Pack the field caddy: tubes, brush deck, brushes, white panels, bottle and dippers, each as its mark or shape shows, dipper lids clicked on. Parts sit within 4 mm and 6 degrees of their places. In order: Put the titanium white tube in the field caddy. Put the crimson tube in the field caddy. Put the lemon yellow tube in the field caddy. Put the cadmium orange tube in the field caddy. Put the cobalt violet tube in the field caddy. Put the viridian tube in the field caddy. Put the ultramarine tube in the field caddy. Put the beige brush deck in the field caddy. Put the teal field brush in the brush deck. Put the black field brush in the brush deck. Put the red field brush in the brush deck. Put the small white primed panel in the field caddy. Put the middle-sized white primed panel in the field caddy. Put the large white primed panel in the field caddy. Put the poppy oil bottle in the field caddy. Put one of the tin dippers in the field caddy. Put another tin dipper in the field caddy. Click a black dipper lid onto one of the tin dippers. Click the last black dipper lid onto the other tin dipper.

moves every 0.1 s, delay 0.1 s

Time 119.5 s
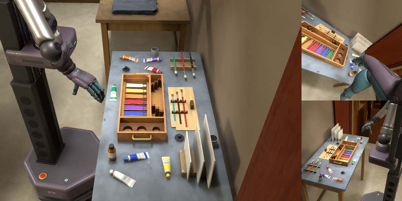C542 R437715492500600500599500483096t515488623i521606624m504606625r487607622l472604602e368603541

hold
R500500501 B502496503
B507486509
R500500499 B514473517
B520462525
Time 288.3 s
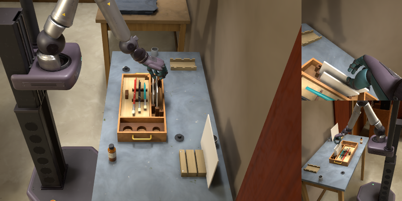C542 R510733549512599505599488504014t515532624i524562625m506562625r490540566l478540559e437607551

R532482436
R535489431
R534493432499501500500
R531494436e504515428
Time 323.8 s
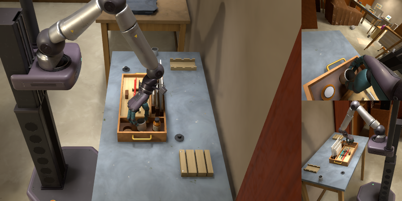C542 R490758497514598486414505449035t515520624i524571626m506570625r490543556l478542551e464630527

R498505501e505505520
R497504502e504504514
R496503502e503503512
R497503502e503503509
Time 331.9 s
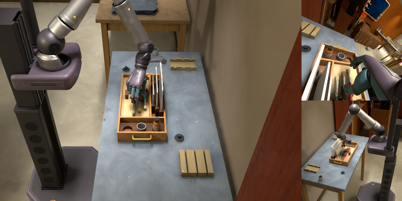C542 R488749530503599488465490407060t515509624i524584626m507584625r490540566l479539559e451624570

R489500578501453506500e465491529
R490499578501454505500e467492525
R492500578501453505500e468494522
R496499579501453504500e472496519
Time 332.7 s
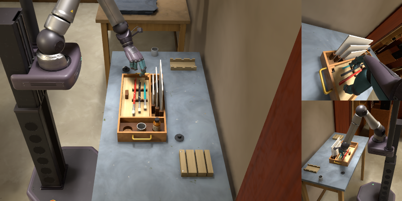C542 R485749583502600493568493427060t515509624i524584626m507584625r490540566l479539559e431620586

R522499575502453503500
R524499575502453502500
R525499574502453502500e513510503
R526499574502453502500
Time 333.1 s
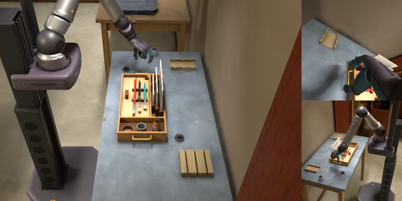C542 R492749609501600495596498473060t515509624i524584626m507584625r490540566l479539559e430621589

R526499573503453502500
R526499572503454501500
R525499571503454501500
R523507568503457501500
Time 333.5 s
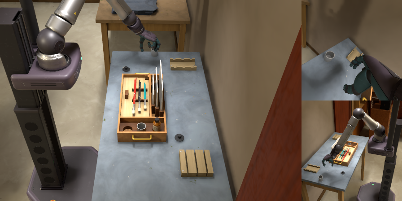C542 R500750634500600497596501527060t515509624i524584626m507584625r490540566l479539559e438626588

R521519562503461500500
R516529545503471500500
R510534526503483500500
R505527510
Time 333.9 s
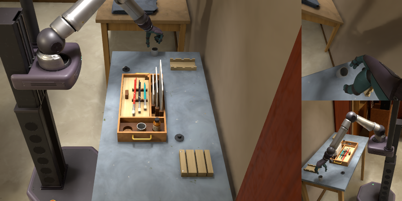C542 R506755656500600498574501567060t515509624i524584626m507584625r490540566l479539559e457640582

R501516502
hold
hold
hold
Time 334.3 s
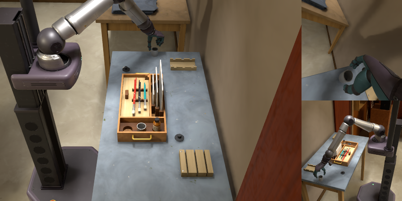C542 R507762659499600500570500571060t515509624i524584626m507584625r490540566l479539559e460646583

R500500499
hold
hold
hold
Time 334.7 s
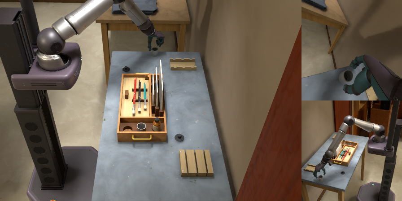C542 R508763659499600500570500571060t515509624i524584626m507584625r490540566l479539559e460647583

hold
hold
R499498498
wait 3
R499506499t500503500i500498500m500497500
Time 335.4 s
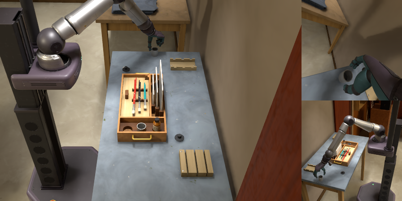C542 R508762658499600500570500571060t515509624i524584626m507584625r490540566l479539559e460647583

R499513499500499499500t500505500i500496500m500495500
R499514499t500505500i500496500m500495500
R500509499t500505500i500495500m500495500
R500504499t500504500i500495500m500495500
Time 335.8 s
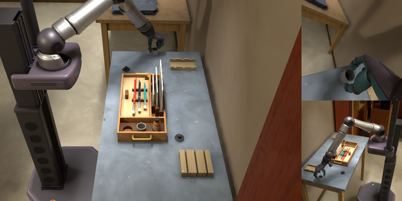C542 R508766658500600500570500572052t515513624i524581626m507579626r490540566l479539559e459648585

Rt500504500i500495500m500494500
Rt500504500i500494500m500495500
Rt500504500i500494500m500494500
Rt500504500i500494500m500494500
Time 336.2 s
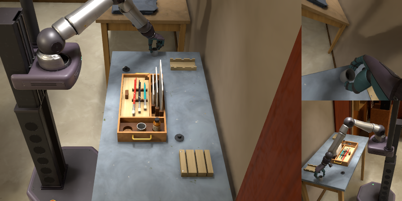C542 R508767658500600500570500572040t515518624i524574626m506573626r490540566l479539559e459649586

Rt500501500i500494500m500494500
Rt500504499i500498499m500499499
Rt501510498i500497499m500497498r500500498l500500499
Rt501517497i499495499m500496498r500500497l500500497
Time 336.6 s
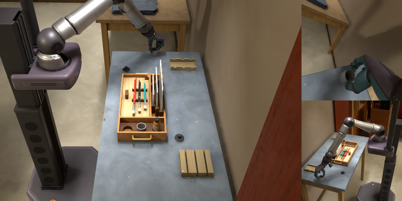C542 R508767658500600500570500572037t515518624i524570626m507570626r490540566l479539559e459649586

Ri499494499m499494498
Ri499492498m499492498r500500497
Ri499491498r500500497l501501498
Rl501501498
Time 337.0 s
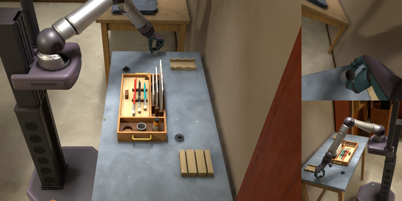C542 R508767658500600500570500572035t515520624i524571625m506570625r490540562l479540556e459649586

Rt501515497r500500497l501501498
R498490497l500500498e504496491
R498475494r500501497l500500498
R496458484500501500500
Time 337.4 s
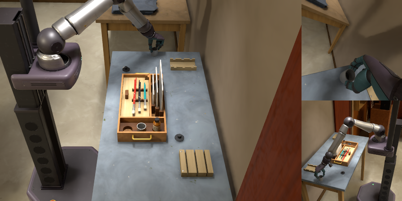C542 R508766658500600500570500572035t515520624i524571625m506570625r490540559l479541554e459649586

R493447469499503501500r500501498l500501498
R487445454499504501500
R482449442498505501500
R477459434498507502500r500501499
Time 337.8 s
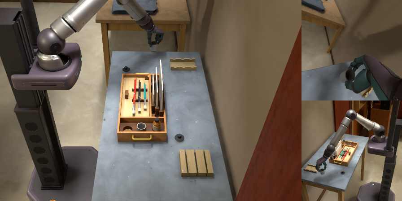C542 R506749648500600500572500570035t515520624i524571625m506570625r490541557l478541552e457636576

R472472429497508502500
R472484434498508502500
R474493446498507502500t500515497r499502499e451472518
R479497458498506502500e454484528
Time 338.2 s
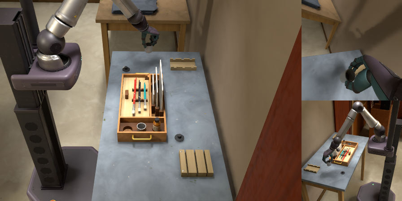C542 R498740626498600497577503563035t515520624i524571625m506570625r490542556l478541551e444618570

R482499464499505501500e462491525
R484499466499505501500e469494518
R480500456499507501500e469493513
R473499444498510501500
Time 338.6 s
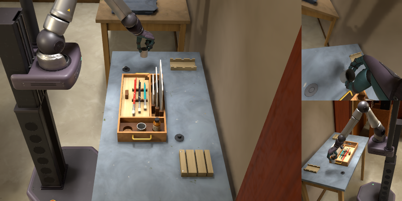C542 R492740614496600496581505558035t515520624i524570625m506570625r490543556l478542551e429613578

R468499433497512501500
R465499428497514501500
R468499425497516501500
R472500422497517501500e483495502
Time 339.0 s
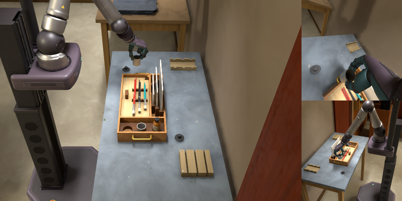C542 R482739593494600494588508547035t515520624i524570625m506570625r490543556l478542551e419610580

R480500420496518500500e493497500
R487500419496519500500e503500498
R494500418496521500500e514501495
R499499418496522500500e522503493
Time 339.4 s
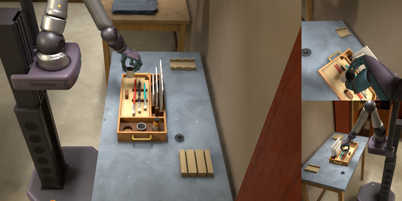C542 R476739566493599492596509527035t515520624i524570625m506570625r490543556l478542551e415609580

R501499418496524500500e527505493
R503500418495525500500e531508493
R503500418495528499500e534511493
R504500418494530499500e536513492
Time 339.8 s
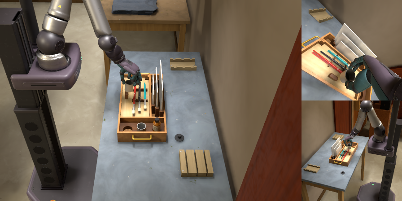C542 R476740539490599490600510499035t515520624i524570625m506570625r490543556l478542551e424610577

R503502418494533498500e540518494
R502506418493535498500e545526496
R499519425493537497500e555544507
R496535435493539496500e562565517
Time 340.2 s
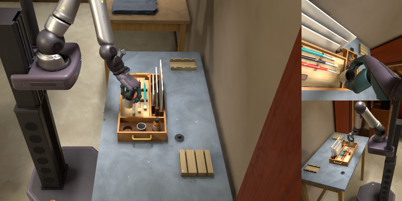C542 R478741512488598488592507461035t515520624i524570625m506570625r490543556l478542551e437616575

R494544453494532496500e557574521
R495545472496522497500e545570520
R496533486498512498500
R497519494
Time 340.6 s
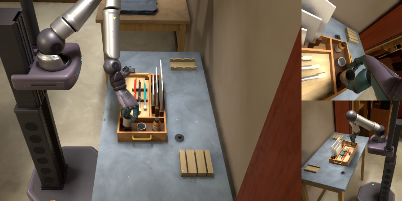C542 R476754497487598487574501432035t515520624i524570625m506570625r490543556l478542551e456636579

hold
hold
hold
hold
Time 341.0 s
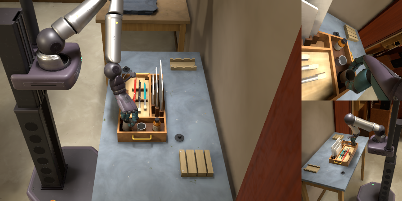C542 R476758496487598487572500430035t515520624i524570625m506570625r490543556l478542551e459643581

Rt502515497m501493497
hold
hold
hold
R499502499
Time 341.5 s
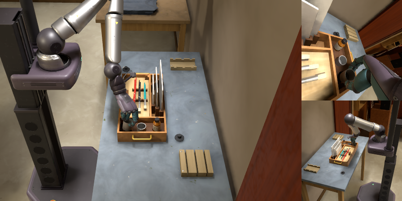C542 R476758496487598486572500430035t515520624i524570625m507570625r490543556l478542551e459643581

R500505499499500500500
R500506500
R500506500
R501505501
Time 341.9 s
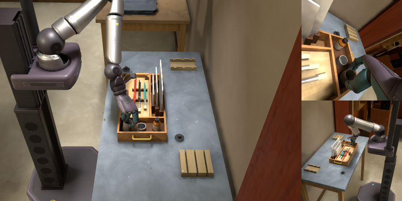C542 R476759496487598486572499430035t515520624i524570625m507570625r490543556l478542551e460645582

R502504502
R502504502501500500500
R500504501502500499500
R498504498504500497500
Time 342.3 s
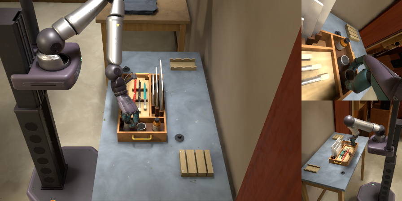C542 R477761497487598486572500430035t515520624i524570625m507570625r490543556l478542551e460647583

R496504496506500494500
R495503494507500493500
R494504494508500492500
R493504493509500492500
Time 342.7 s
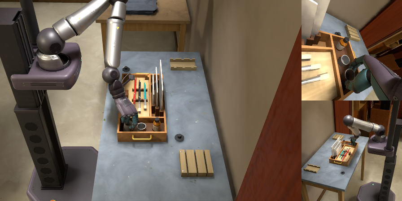C542 R477762496493599492572500430035t515520624i524570625m507570625r490543556l478542551e463648580

R494505495507500493500
R497506497
hold
hold
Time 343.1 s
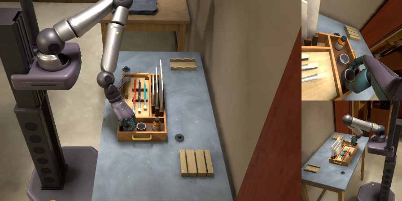C542 R475764495500600499572500430035t515520624i524570625m507570625r490543556l478542551e468650573

R499501499
R499500499
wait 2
Rt501510498i499495499m500496499
Rt500502500i500499500m500499500
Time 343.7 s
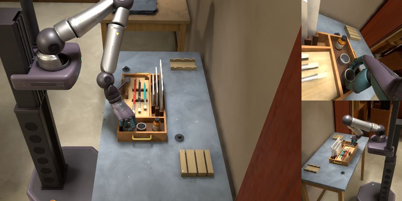C542 R475764495500600499572500430035t515520624i524570625m507570625r490543556l478542551e468651573

Rt500498500i500502500m500502500
Rt500497500i500503500m500503500
hold
hold
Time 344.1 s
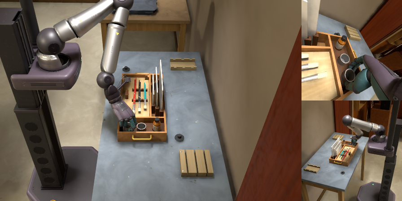C542 R475764495500600499572500430039t515518624i524573626m507572625r490543556l478542551e468651573

Rt500501500
hold
Rm500501500
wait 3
Rm500501500
R499500499
hold
R499501499m500502500
hold
hold
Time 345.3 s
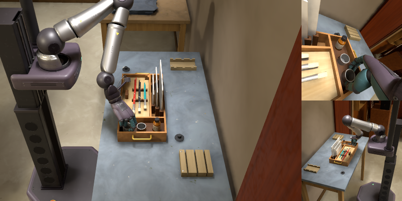C542 R475765496500600499572500430040t515518624i524574626m507573625r490543556l478542551e468651573

R499500499
hold
R499495499
R500479498501500501500e489472495
R502467498502501502500e480453490
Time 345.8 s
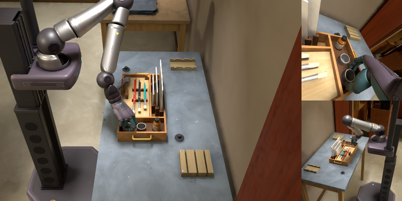C542 R475764496500600499572500430041t515518624i524574626m507574625r490543556l478542551e468651573

R504469499504502503500i500501500r500499501l500499501e479450486
R506477498504503503500r500499502l500499504e482458483
R508485498505503504500r500498506l500499503e486465478
R509488497504503504500r500499504l501499505e486466474
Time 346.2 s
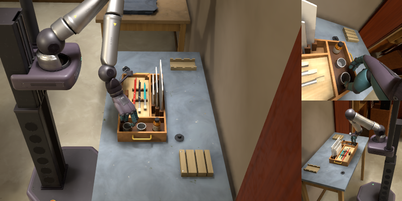C542 R477755495497600503570505429041t515518624i524575626m507574625r490542557l478541553e462637569

R509489498505503504500m499501500r500499507l501499504e485466469
R509489498505503504500r500499505l501499504
R508489498505503504500t500501500r500499503
R508489498505503505500r500500502
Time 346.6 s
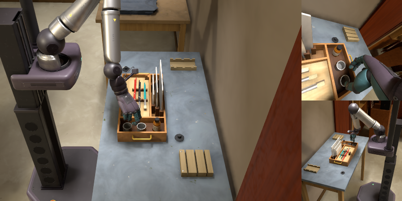C542 R480751495492599509567512427042t515518624i524575626m506575625r490540565l479539558e457626559

R508490497505502505500l500500501
R508492498505502505500
R512488496504503503500
R532483493501505501500e470483429
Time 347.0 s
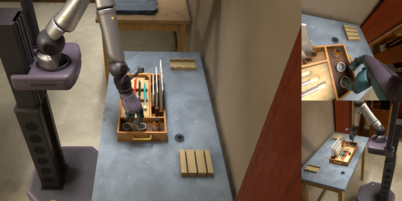C542 R482749495486598515564521426041t516519624i524575626m506575625r490540566l478539560e450614541

R555480491499508499500e485496445
R573486492496510496500e511511479
R579495494492509494500e532523509
R579509496489507492500e548535529
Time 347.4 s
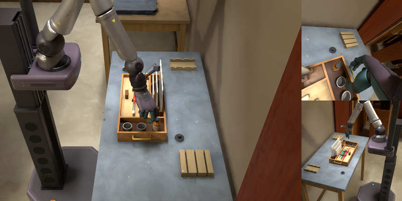C542 R501743492489598514557518420041t516519624i524575626m506575625r490540566l478539560e444611522

R576523496488506492500e554546534
R569539495490504493500
R559551495493503495500
R541554496495502496500
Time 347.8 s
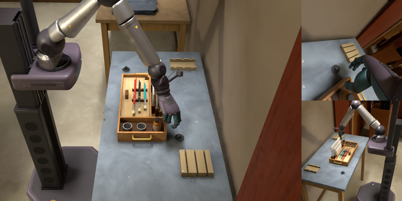C542 R526752490497600503552504415041t516519624i524575626m506575625r490540566l478539560e460625530

R524549498
R510534500
hold
R500506500
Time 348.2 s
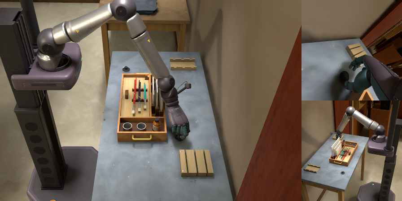C542 R535767489500600500551500414041t516519624i524575626m506575625r490540566l478539560e472642535

hold
hold
hold
hold
R498509499t499505500i500494500m500496500
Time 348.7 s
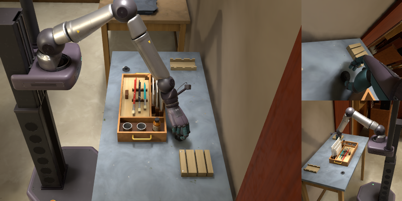C542 R535767489500600500551500414041t516519624i524575626m506575625r490540566l478539560e473644536

R498516499
R498517499i500494500m500496500
R499511499501500500500t500504500i500494500m500496500
Rt500504500i500494500m500496500
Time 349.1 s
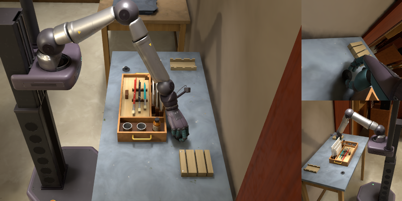C542 R535772489500600500551500414031t515524624i524568626m506571625r490540566l478539560e475647538

Rt500504500i500494500m500496500
Rt500504500i500494500m500496501
R499500500t500504500i500494500m500496501
Rt500504500i500494500m500495500
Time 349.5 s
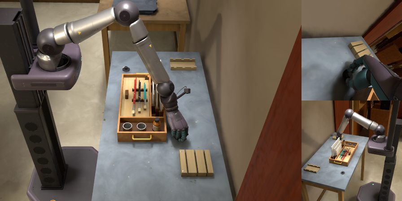C542 R535773489500600501551501414020t515528624i524561626m506566625r490540566l478539560e475648537

Rt500504500i500494500m500494500
Rt500499500i499498500m500494500
Ri499499499m500495500
Rm500494500
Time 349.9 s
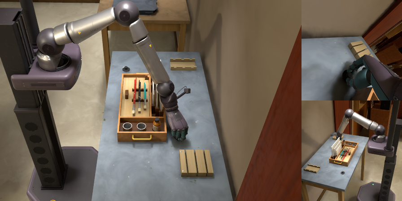C542 R535773489500600500551500414014t515529625i524557626m506559626r490540566l478539560e475648537

Rm500494500
Rm500494500
Rt501505499i500498499m500499499
Rt501511498i499496499m500498498r500500498l501500498
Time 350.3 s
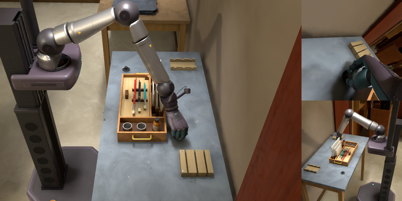C542 R535773489500600500551501414013t515527625i524557625m506553626r490540566l478539560e475648537

Rt501516496i499494498m500497497r500500497
Rt501512497i499495499l501500497
Ri499493498m500495498r500500497
Rr500500497l501500497
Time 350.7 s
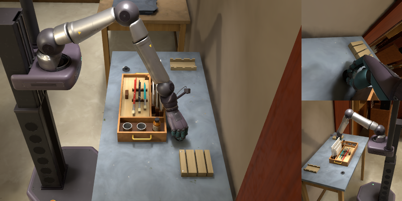C542 R535773489500600501551501414010t515531624i524557626m506554625r490540563l479539557e475648537

Rt501511497
R498491500t501512497r500500497l500500498
R497474500l500500498e490478491
R490454498500503500500r500501497l500500498e480461489
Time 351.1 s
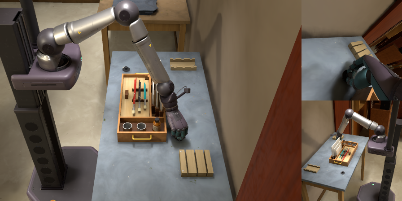C542 R534772489500600501551501414009t514531624i524556626m507554625r490540560l479539554e475648537

R478439495500508500500t502513496i498493497m499495497l500501498e470448489
R461443488500514500500r500501498e467449493
R444460479500519500500t502514496i498492497m499494497r500501498l500501499e472459497
R430479474500524500500t502514496i498491497l500501499e479472502
